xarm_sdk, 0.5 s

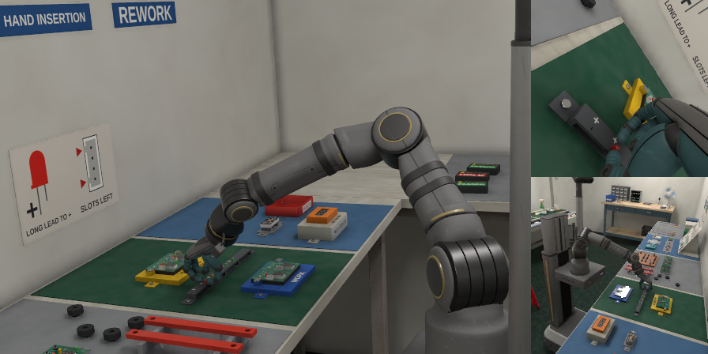R 591 -41 12, 1 -17 -99, 100 1 1, 4, tips 14 27 91, 15 52 91, 6 36 62. Camera -210 995 527, 51 -83 -23, -86 -51 -7
arm.set_servo_cartesian([590.6, -40.6, 12.2, 179.3, 9.8, 90.3])
arm.set_gripper_position(44)
arm.move_thumb(14.5, 27.2, 90.7)
arm.move_index(15.2, 51.9, 91.2)
arm.move_middle(5.6, 36.2, 61.8)

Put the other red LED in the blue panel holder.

arm.set_servo_cartesian([590.1, -40.4, 11.7, 179.4, 9.9, 90.1])
arm.set_gripper_position(0)
arm.move_thumb(14.4, 30.3, 90.5)
arm.move_index(15.2, 45.6, 91.9)
arm.move_middle(5.6, 36.2, 61.9)
